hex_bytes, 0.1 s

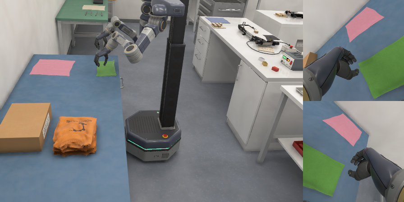R -344 805 2102, 0 100 0, -99 0 -14, 25, tips 15 27 124, 21 67 125, 4 67 125, -13 67 122, -28 69 109. L -304 834 1854, 0 100 0, 99 0 14, 25, tips 15 -27 124, 21 -67 126, 4 -67 125, -12 -68 122, -28 -70 109. Base. Camera 1727, 4 52 85, 100 -7 0

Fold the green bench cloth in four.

800800800800800800BDF8008008008008008008008008008008008008008008007FB8108A7800800800B8E800800800800800800800800800800800800800800800800800800
